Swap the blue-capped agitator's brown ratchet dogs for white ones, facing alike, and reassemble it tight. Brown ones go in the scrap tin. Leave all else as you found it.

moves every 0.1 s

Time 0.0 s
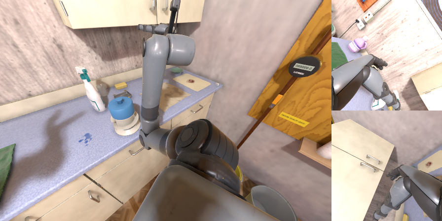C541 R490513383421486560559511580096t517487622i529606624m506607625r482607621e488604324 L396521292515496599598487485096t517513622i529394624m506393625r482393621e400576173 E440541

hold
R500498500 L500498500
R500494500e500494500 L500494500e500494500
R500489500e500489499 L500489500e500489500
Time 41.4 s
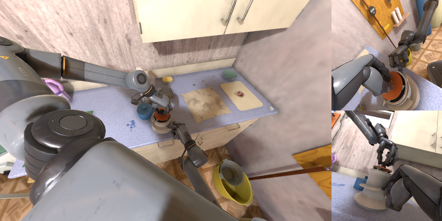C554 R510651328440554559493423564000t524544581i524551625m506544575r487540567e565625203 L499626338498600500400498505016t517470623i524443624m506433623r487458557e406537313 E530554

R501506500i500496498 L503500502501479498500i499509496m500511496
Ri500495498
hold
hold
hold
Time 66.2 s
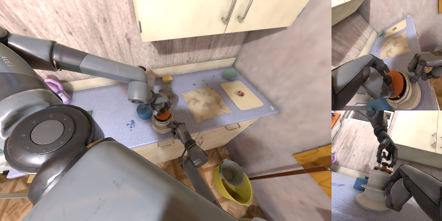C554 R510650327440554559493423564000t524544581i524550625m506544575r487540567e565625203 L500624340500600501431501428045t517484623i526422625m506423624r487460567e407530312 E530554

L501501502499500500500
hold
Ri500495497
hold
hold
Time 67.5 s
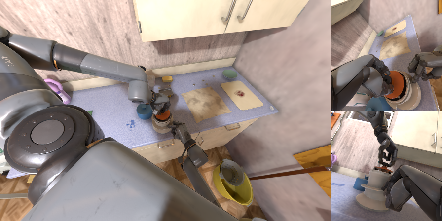C554 R509650327440554559493423564000t524544581i524550625m506544575r487540567e565625203 L500624340500600500431500428028t517476623i525432625m506432625r487460567e407530312 E530554

Lt500496500m500499500
Lt500496500i500505500m500499500
Lt500496500i500505500
Lt500499500i500501500m500502500
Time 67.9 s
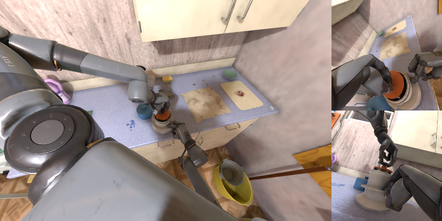C554 R509650327440554559493423564000t524544581i524550625m506544575r487540567e565625203 L500624340500600500430500428022t517473624i525436625m506432625r487460567e407530313 E530554

Lt500495499i500503499m500504499r500500498
Lt501491497i500504498m500506498r500500497
L499501500500492500500t501489497i500506498
L499501500500475501500t501489497r500500497
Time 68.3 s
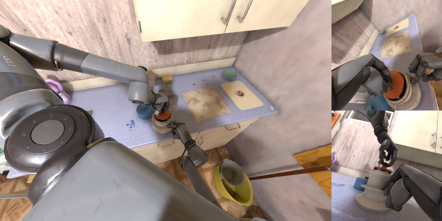C554 R509650327440554559493423564000t524544581i524550625m506544575r487540567e565625203 L500624340500600500434500425020t517471623i525437625m506433625r487459564e408530313 E530554

L500501501499462501500t501489497i499507498m500506498r500500497
L500501501500454501500t501487496i499508497m500508497
L499501501500448501500t501485496i499509497r500500497e545505539
L499501501500444501500m500509497
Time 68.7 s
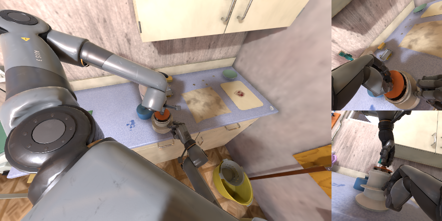C554 R509650327440554559493423564000t524544581i524550625m506544575r487540567e565625203 L500624341501600499504499400019t517471623i525437624m506433624r487459560e421532326 E530554

L499501501500442501500r500500497
L498501500500443502500m500508497r500499497
L498501500500443502500
L499501500500443501500e531516512
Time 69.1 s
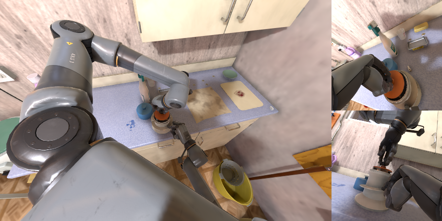C554 R509650327440554559493423564000t524544581i524550625m506544575r487540567e564625202 L500624341500600500579500438019t517471623i525437624m506434624r487459557e439539337 E530554

L499501499500444501500r500499499
L499501499499443501500
L500501499499443500500e505512502
L500502500500443500500
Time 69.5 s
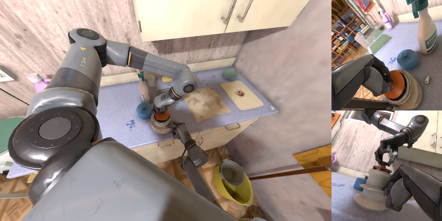C554 R509649327440554559493423564000t524544581i524550625m506544575r487540567e565625202 L499623340500600500600500508019t517471623i525437624m506434624r486458557e446544339 E530554

L501502499500443500500
L501502499500443500500
L501502500500444499500
L501502500500443499500e473502491
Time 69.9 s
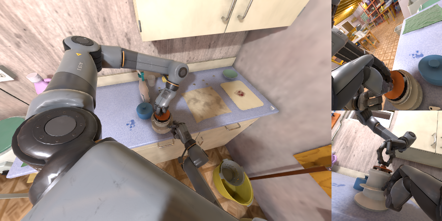C554 R510649327440554559493423564000t524544581i524549624m506544575r487540567e565625202 L499623340499600500561500580019t517471623i525437624m506434624r486458557e440548338 E530554

Ri500496498 L502502500500442499500
L502502501500443499500
L502502501501443499500
L502501501501443500500
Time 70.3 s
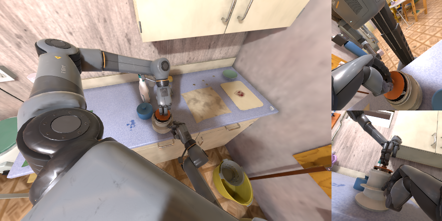C554 R510650327440554559493423564000t524544581i524549624m506544575r487540567e565625203 L500624340499600500480500598019t517471623i525437624m506434624r486458557e425548331 E530554

Ri500497498 L502501502501443499500
Ri500497498 L503500502501443499500
L502500502501442499500
Ri500496498 L502499501501446499500
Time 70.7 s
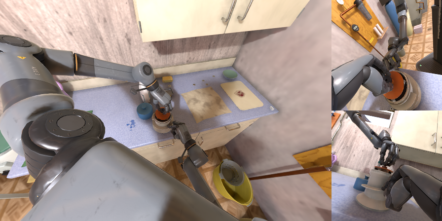C554 R510650327440554559493423564000t524544581i524550625m506544575r487540567e565625203 L500624340499600500408499539019t517471623i525438624m506434624r486458557e410541319 E530554

L501498501500452499500
L502498501500460499500
L502498501500477499500
hold
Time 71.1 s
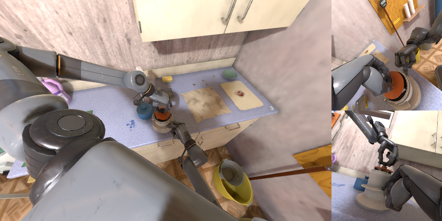C554 R509650328440554559493423564000t524544581i524550625m506544575r487540567e565625203 L500624340500600500400500493019t517471623i525438624m506434624r486458557e404535311 E530554

hold
Ri500495498 L500500501500500500500
L500500500
hold
hold
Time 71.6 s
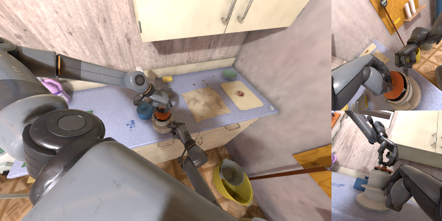C554 R509650327440554559493423564000t524544581i524550625m506544575r487540567e565625203 L500624340500600500400500493019t517471623i525438624m506434624r486458557e404535311 E530554

hold
hold
hold
hold
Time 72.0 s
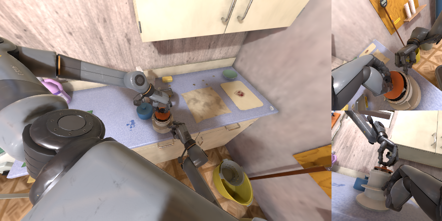C554 R509650327440554559493423564000t524544581i524550625m506544575r487540567e565625203 L500624340500600500400500493019t517471623i525438624m506434624r486458557e404535311 E530554

hold
L501499501500501500500t501490498i500505499m500504499
L501498501t500498500i500501500m500501500
Ri500495497 L501498501500502500500t500501500i500499500m500499500
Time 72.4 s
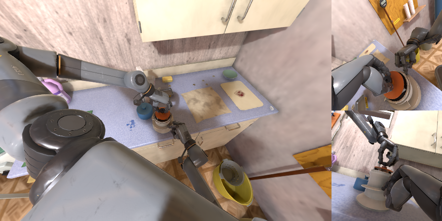C554 R510650327440554559493423564000t524544581i524550625m506544575r487540567e565625203 L500624340500600500400500494020t517472624i525437625m506433625r486458557e405535311 E530554

L500498501500503500500t500501500i500499500m500499500
L500499501500507500500t500502499i500498499m500498499
L500500501500514500500t500502500i500497500m500497500
L500501500500530500500t500507500i501491500m500493500r500501503
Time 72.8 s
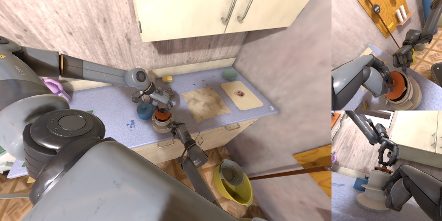C554 R510650328440554559493423564000t524544581i524550625m506544575r487540567e565625203 L500623340500600500401500512026t517475623i525434624m506431624r486458557e405536313 E530554

L499501500500545500500t500510500i501488500m500491500r500501505
L500501500499552500500t500508500i501490500m500493500r500500506
Ri500494497 L501501501499554500500r500501506
L500501501500554500500r500501505
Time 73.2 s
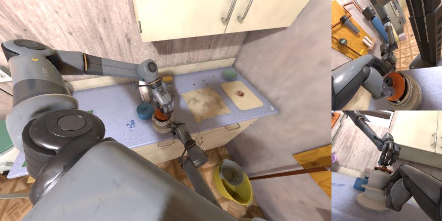C554 R510650327440554559493423564000t524544581i524550625m506544575r487540567e565625202 L500623340500600500430500572044t517483623i526423624m506423624r487459563e414545323 E530554

L500500500500554500500e535514527
L499500500500554501500r500500502
L500500501500550501500r500500501
L500501501500531501500
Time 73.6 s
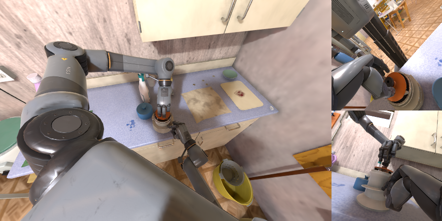C554 R509650327440554559493423564000t524544581i524550625m506544575r487540567e564625202 L500623340501600499507501600045t517484623i526423624m506423624r487460566e428550333 E530554

L500501501501511501500
R500506500
L499500500
hold
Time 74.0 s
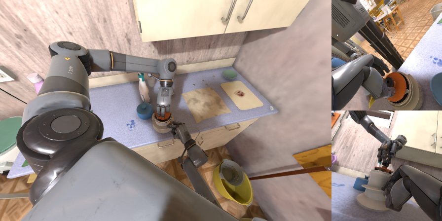C554 R510650328440554559493423564000t524544581i524550625m506544575r487540567e565625203 L500623340500600500511500599045t517484623i526423624m506423624r487460566e430551334 E530554

hold
Ri500495497
hold
hold
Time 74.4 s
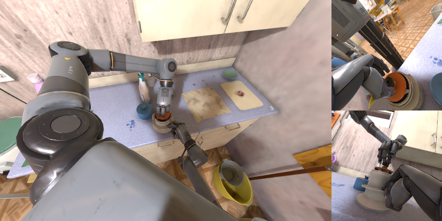C554 R509650328440554559493423564000t524544581i524550625m506544575r487540567e565625203 L500623340500600500511500599045t517484623i526423624m506423624r487460566e430550334 E530554

hold
hold
hold
hold
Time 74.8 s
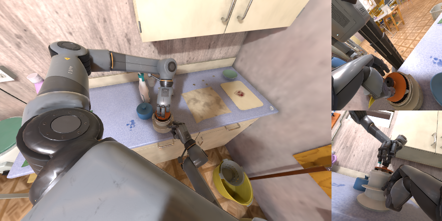C554 R509650328440554559493423564000t524544581i524550625m506544575r487540567e565625203 L500623340500600500511500599045t517484623i526423624m506423624r487460566e430550334 E530554

hold
hold
hold
hold
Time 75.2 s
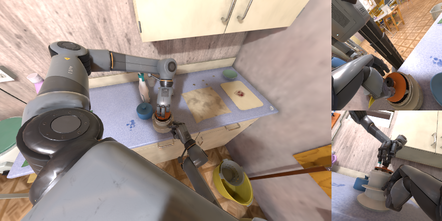C554 R509650328440554559493423564000t524544581i524550625m506544575r487540567e565625203 L500623340500600500511500599045t517484623i526423624m506423624r487460566e430550334 E530554

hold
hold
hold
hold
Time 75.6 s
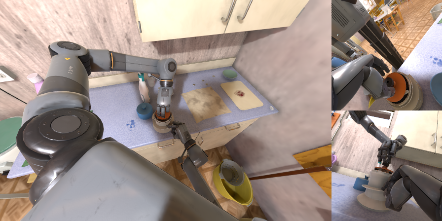C554 R509650328440554559493423564000t524544581i524550625m506544575r487540567e565625203 L500623340500600500511500599045t517484623i526423624m506423624r487460566e430550334 E530554

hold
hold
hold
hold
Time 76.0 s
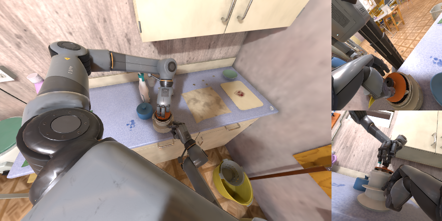C554 R509650328440554559493423564000t524544581i524550625m506544575r487540567e565625203 L500623340500600500511500599045t517484623i526423624m506423624r487460566e430550334 E530554

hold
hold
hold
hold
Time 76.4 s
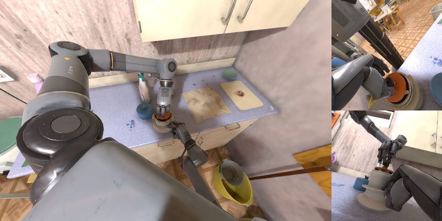C554 R509650328440554559493423564000t524544581i524550625m506544575r487540567e565625203 L500623340500600500511500599045t517484623i526423624m506423624r487460566e430550334 E530554

L500502502t500498500i500501500m500501500
L500503503499500500500t500495500i500504500m500505500
L500503503
L500501501500496500500t500495500i500504500m500505500
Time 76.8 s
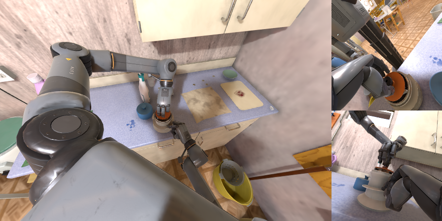C554 R509650328440554559493423564000t524544581i524550625m506544575r487540567e565625203 L500624341500600500510500599037t517480623i526426624m506427624r487460566e431551334 E530554

L500500500500476500500t500496500i500504500m500505500
L500500500500454500500t500496500i500504500m500504500
L499500501500444500500t500496500i500504500m500504500
L499499501500442500500t500496500i500504500m500504500
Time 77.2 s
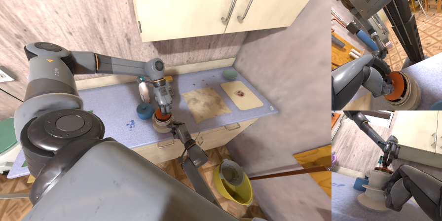C554 R510650328440554559493423564000t524544581i524550625m506544575r487540567e565625203 L500624341500600500447500585028t517476624i526431624m506432624r487460566e420549328 E530554

L500498501500441500500t500502500i500504500m500504500
L501499501500442500500t500503500i500504500m500500501
L501499501500447500500i500504500m500500499
L500499501501450499500i500504500m500500499
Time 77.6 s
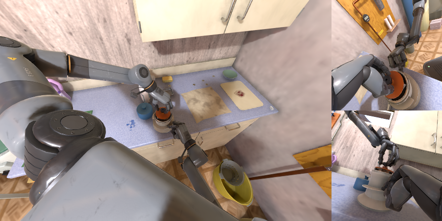C554 R509650328440554559493423564000t524544581i524550625m506544575r487540567e565625203 L500623341499600499402499518029t517478624i525435624m506431625r487460566e407540316 E530554

L500499502501463499500i500501500
L500499502500482499500t500494499m500504499
Lt501488498i500504499m500508498r500500498
Lt501482496i499508498m500510497r500500497
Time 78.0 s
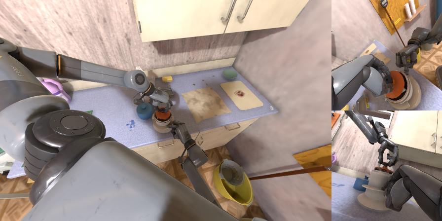C554 R509650328440554559493423564000t524544581i524550625m506544575r487540567e564625203 L500623341500600500400500493022t517472623i525434625m506433624r487460566e404536311 E530554

Ri500495498 Lt501485496i499509497m500510497
Lt501486496i499510497m500510497r500500497
Lr500500497
L499499501
L499497501r500500497
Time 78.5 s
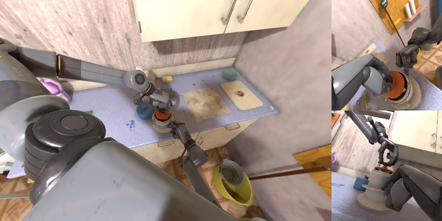C554 R509650328440554559493423564000t524544581i524550625m506544575r487540567e564625203 L500623341500600500400500493020t517471623i525435624m506434625r487460562e404536311 E530554

L499495501m500510496
R500500500500500500500 L500500500
R500500500 L500501501r500499498
hold
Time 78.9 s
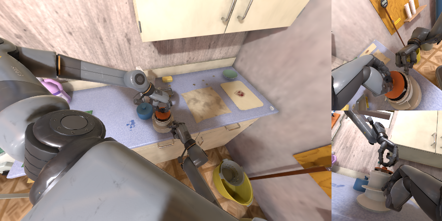C554 R509649328440554559493423564000t524544581i524548624m506544575r487540567e565625202 L500623341500600500400500493020t517471623i525436624m506434624r487459559e404536311 E530554

Ri500497498
Ri500497498 Lr500499498
Ri500498498
Lt501488497i499507498m500508497r500499499
Lt500495499i500503499m500503499r500500501
Ri500498499 L500500500500501500500t500501500i500499500m500499500r500501501
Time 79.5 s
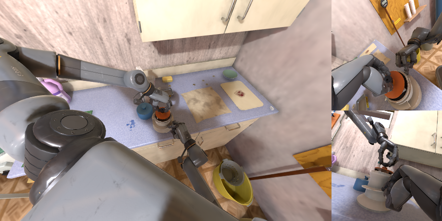C554 R509649328440554559493423564000t524543581i524548624m506544575r487540567e565625203 L500623341500600500400500494021t517472623i525435625m506434625r487458557e404536311 E530554

Ri500499499 L500500500500502500500t500501500i500499500
Ri500499499 L500500500500503500500t500502500i500498500m500498500
Ri500499499 L500500500500506500500t500502500i500498500m500498500
R501503500i500499499 L500500500500512500500t500505500i500495500m500495500r500500501
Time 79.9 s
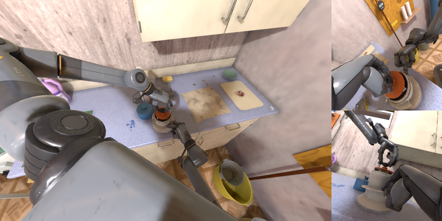C554 R509649328440554559493423564000t524543581i524549624m506544575r487540567e565625203 L500623341500600500400500499025t518473623i525433625m506431625r487459557e404536311 E530554

Ri500500499 L500500500500529500500t500510500i501490500m500491500r500501505
R500504500 L500501500500547500500
L501501500499556500500t499506501r500501506
R501504501 L501500501499559500500r500500505
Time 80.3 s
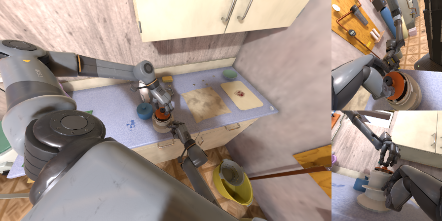C554 R509650328440554559493423563000t524544581i524549624m506544575r487540567e564625203 L500623341500600500418500557043t517483623i526423625m506423625r487460563e410544320 E530554

L500500501500559500500i500499500
Ri500500499 L499500500500559500500t500501500e538516529
Ri500500499 L500500500500559501500r500500501
Ri500500499 L500501501500559501500
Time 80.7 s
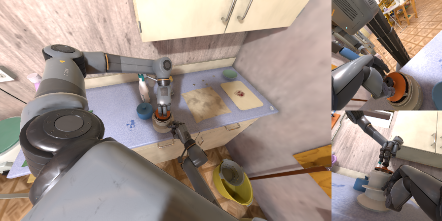C554 R509650328440554559493423563000t524544581i524549624m506544575r487540567e564625203 L500623341501600499503501600045t517484624i526423625m506422625r487460566e426552332 E530554

Ri500500499 L500501501500559501500
R500504500i500500499 L500500501501559501500
Ri500500499 L500500501501559500500e528491510
Ri500500499 L500500501501558500500e526482507
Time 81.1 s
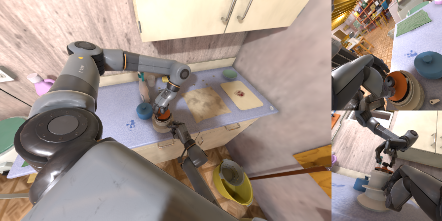C554 R509650328440554559493423563000t524544581i524550625m506544575r487540567e564625203 L499623341501600499579500561045t517484624i526423625m506422625r487460566e440552338 E530554

L500500501501540501500
L500500501501516501500
R500504501i500499499
Ri500499499 L499500502500500500500
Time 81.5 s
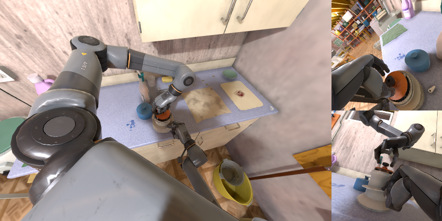C554 R509650328440554559493423563000t524544581i524550625m506544575r487540567e564625203 L499623341500600500592500540045t517484624i526423625m506422625r487460566e444549339 E530554

Ri500499499
Ri500499499
Ri500499499
Ri500499499
Ri500499499 Lt500498500i500502500m500502500
Ri500499499 L500502501t500495500i500505500m500505500
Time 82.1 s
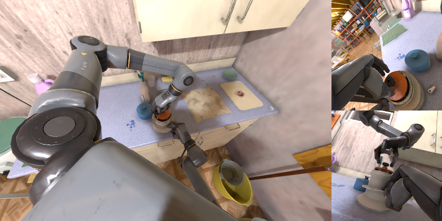C554 R509650328440554559493423563000t524544581i524550625m506544575r487540567e564625203 L499623341500600500592500540044t517484624i526424625m506423625r487460566e444549339 E530554

Ri500499499 L500504502t500495500m500505500
Ri500499499 L500504502t500495500i500505500m500505500
Ri500499499 L500502502500499500500t500496500i500505500m500505500
Ri500499499 L500501501500482500500t500496500i500505500m500505500
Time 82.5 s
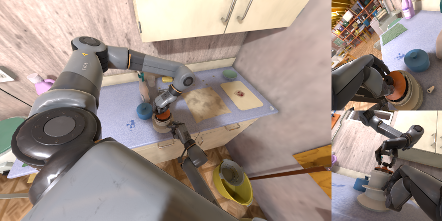C554 R509650328440554559493423563000t524544581i524550625m506544575r487540567e564625203 L499624342500600500591500541033t517479624i526429625m506429625r487460566e444549339 E530554

Ri500499499 L500500500500461500500t500496500i500505500m500505500e488503497
Ri500499499 L499500500500450500500t500499500i500505500m500505500
Ri500499499 L499500501500447500500t501500500i500505500m500505500
Ri500499499 L499500501500446500500i500505500m500505500
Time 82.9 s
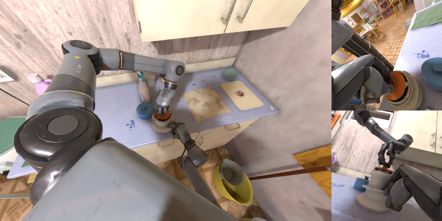C554 R509650328440554559493423563000t524544581i524550625m506544575r487540567e564625203 L500624341500600500537500593025t517477624i525436625m506436625r487460566e437551337 E530554

Ri500499499 L500500500500446500500i499505500m500506500
Ri500499499 L500500500500447500500t500497499i500501499m500501499
Ri500499499 L500499501500447500500t501489498i500504499m500503498r500500499
L500499501501446500500t501482496i500506498m500506497r500500497
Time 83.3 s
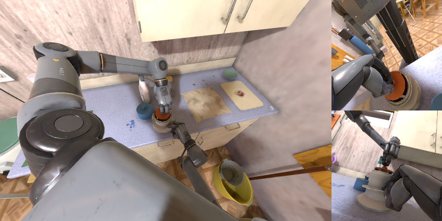C554 R509650328440554559493423563000t524544581i524550625m506544575r487540567e564625203 L500624341499600500460500592022t517476623i525436625m506437625r487460566e423550330 E530554

L500499501501446499500t502480495i499509497m500509496
L499499501500447499500t502482495i499510496r500500497
Ri500498499 L499499501500447499500i499512496m500510496r500500497
L500499501501448500500
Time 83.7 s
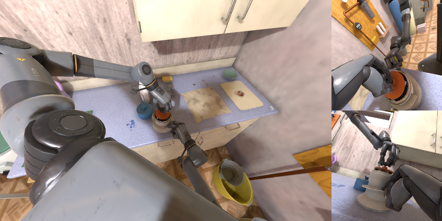C554 R509650328440554559493423563000t524544581i524550625m506544575r487540567e564625203 L500624341499600500406499535020t517474623i525436625m506437624r487460562e409542318 E530554

L500499501501450500500r500500497
L500499501500464499500
L499499501500484498500r500500497
L499499501500496499500
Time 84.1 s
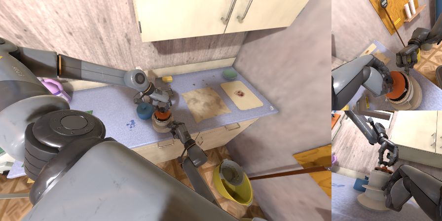C554 R509650328440554559493423563000t524544581i524550625m506544575r487540567e564625203 L500623342500600500400500494020t517474623i525437625m506438624r487460560e404536312 E530554

hold
Lt502482495i499511497r500499498
hold
hold
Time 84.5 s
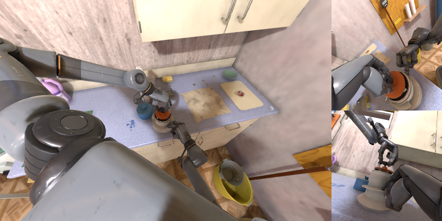C554 R509650328440554559493423563000t524544581i524550625m506544575r487540567e564625203 L500623341500600500400500494020t517475623i525437625m506438624r487459557e404536311 E530554

L500498500r500498499
L500496500
L500495501
L500496501
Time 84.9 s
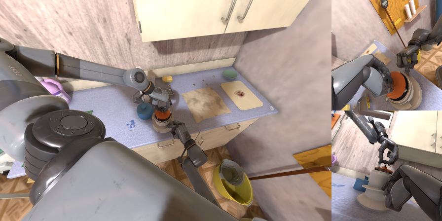C554 R509650328440554559493423563000t524544581i524550625m506544575r487540567e564625203 L500622341500600500400500494020t517475623i525437625m506438624r486457556e404535311 E530554

hold
Ri500498499
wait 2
L499494500500501501500
L495484498500503501500
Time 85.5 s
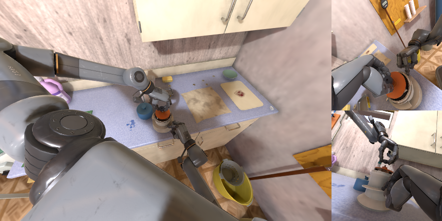C554 R509650328440554559493423563000t524544581i524550625m506544575r487540567e564625203 L500620341500600500400500494020t517475623i525437625m506438624r486457556e404535310 E530554

L482487492500508500500
L466502484500515500500
L456519480500522500500
L454532480500525500500
